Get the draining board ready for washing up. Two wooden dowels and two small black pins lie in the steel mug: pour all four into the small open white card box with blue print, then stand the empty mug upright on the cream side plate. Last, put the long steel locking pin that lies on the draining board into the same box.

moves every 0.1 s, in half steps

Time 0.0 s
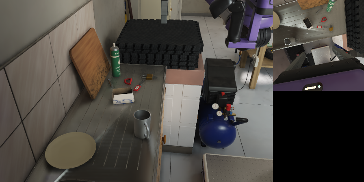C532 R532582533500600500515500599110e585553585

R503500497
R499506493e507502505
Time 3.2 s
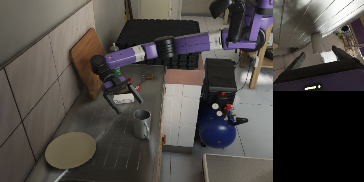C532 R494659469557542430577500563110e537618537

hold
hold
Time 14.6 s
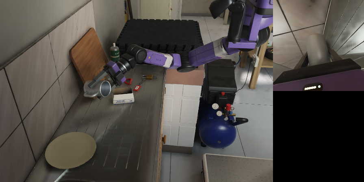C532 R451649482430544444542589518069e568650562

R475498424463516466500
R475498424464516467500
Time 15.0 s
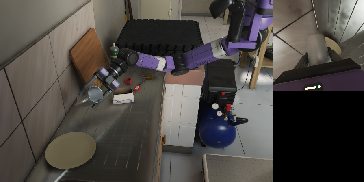C532 R445649465436547440566574488069e557648549

R475504424464516467500
R476506426464516467500
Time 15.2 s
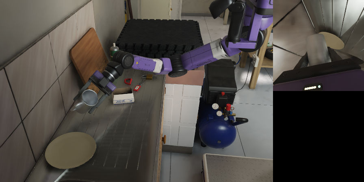C532 R442649457438547437574562474069e553647543

R478506430463516466500
R477508433465516464500
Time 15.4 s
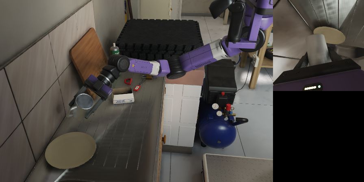C532 R439650449441547434580547462069e550646537

R479510434466516466500
R479512434464516467500
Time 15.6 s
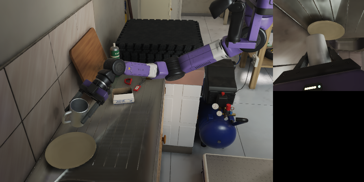C532 R437652442444546431583530452069e547645530

R479516434466516469500
R477522433470514470500
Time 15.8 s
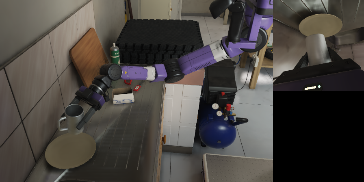C532 R433655433446543428582508444069e544643521

R477532436478510480500
R479542441487508488500
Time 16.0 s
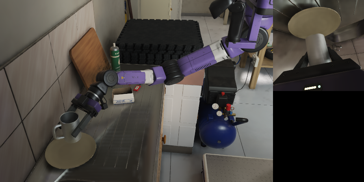C532 R431658428446542427581502442069e543643517

R488548461
R496546483
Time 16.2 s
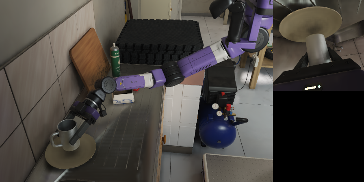C532 R430663424446542427580500440069e543642512

R499538496
R503528497500500500500
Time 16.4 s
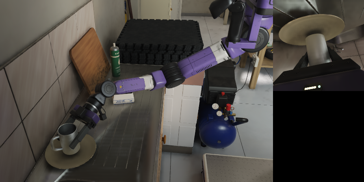C532 R430667424446542427580500441069e543643511

R504520499
R502512499
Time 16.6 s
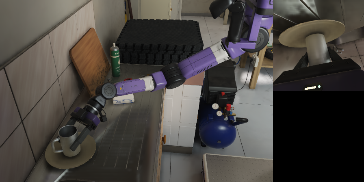C532 R430669424446542427580500440069e544644511

R502506499
hold
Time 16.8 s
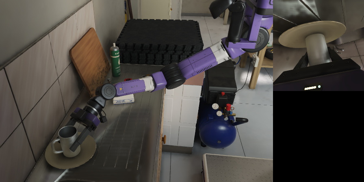C532 R430670424446542427580500440069e544644510

hold
R502500499500500500540
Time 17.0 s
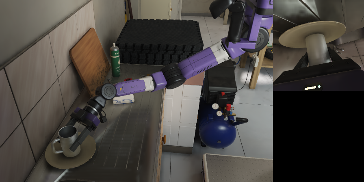C532 R430670424446542427580500440069e544644510

hold
hold
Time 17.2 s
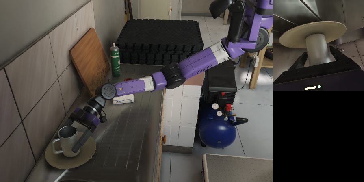C532 R430670424446542427580500440103e544644510

hold
hold
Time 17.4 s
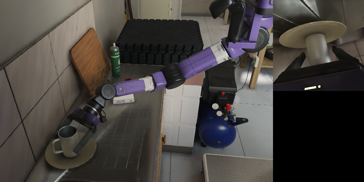C532 R430670424446542427580500440109e544644510

R504500499
R507498502
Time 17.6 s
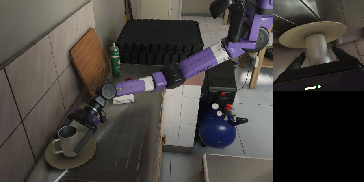C532 R430670424446542427580500440109e544644510

R513494510
R522484523e516522528
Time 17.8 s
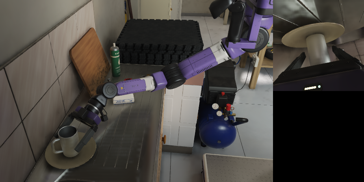C532 R431669426446542427580500440109e544645512

R532472538
R538464549
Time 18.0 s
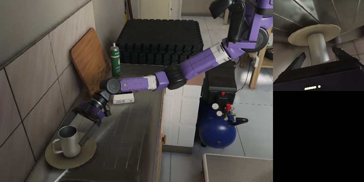C532 R435665431446542427580500440109e547649517

R541460549
R535464538
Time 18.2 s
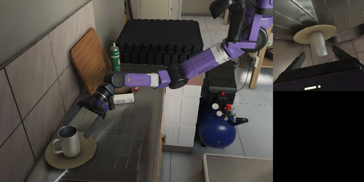C532 R439660437445541427580500440109e550652522

R525476523
R515486511
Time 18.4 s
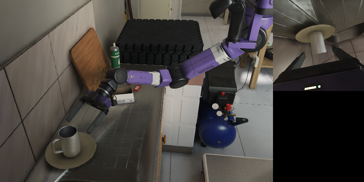C532 R441658439446542427580500440109e551653525

hold
hold
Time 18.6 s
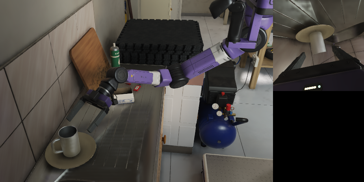C532 R441658439446542427580500440109e551653526

hold
hold
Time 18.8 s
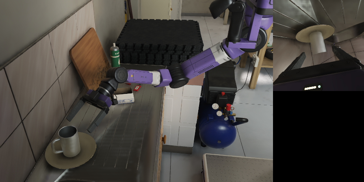C532 R441658439446542427580500440109e551653526

hold
R508492506500500500460
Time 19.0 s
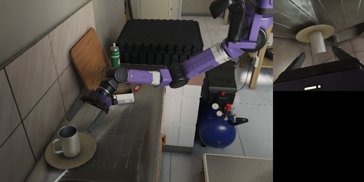C532 R442658440446542427580500440109e551653526

R513486518503498500460
R518484537507496499460
